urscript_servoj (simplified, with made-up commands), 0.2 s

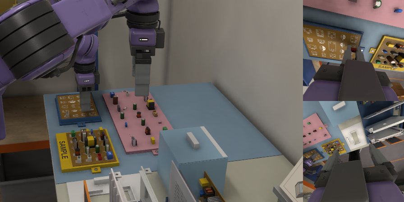R joints 154 54 49 114 90 112 -153, 413 -240 1115, 0 0 -100, -28 -96 0, 94. L joints 138 28 24 127 -57 -46 70, 388 188 852, 0 0 -100, -9 -100 0, 17. Torso joints 722. Base. Camera 106 -1045 1484, 35 83 -44, 93 -36 4
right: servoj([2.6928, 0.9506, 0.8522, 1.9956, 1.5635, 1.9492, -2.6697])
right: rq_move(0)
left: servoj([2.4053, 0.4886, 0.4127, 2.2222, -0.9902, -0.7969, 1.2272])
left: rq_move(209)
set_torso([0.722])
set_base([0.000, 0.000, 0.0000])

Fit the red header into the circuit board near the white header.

right: servoj([2.6936, 0.9506, 0.8523, 1.9966, 1.5632, 1.9495, -2.6690])
left: servoj([2.3802, 0.4757, 0.3920, 2.2200, -1.0351, -0.7588, 1.2370])
left: rq_move(228)
